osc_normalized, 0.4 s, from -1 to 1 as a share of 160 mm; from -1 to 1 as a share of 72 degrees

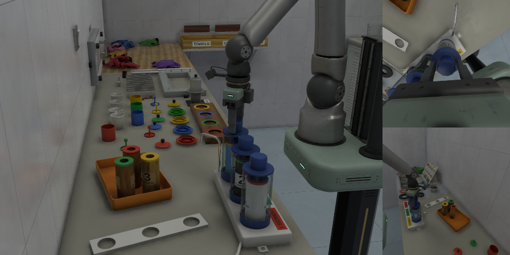R 351 93 211, 0 0 -100, -54 -84 0, 52. Base. Camera 635 1209 660, -12 -92 -37, -99 13 0

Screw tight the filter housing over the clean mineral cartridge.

[-0.001, -0.005, 0.000, 0.001, -0.001, 0.709, 0.05, 0.000, 0.000, 0.000]
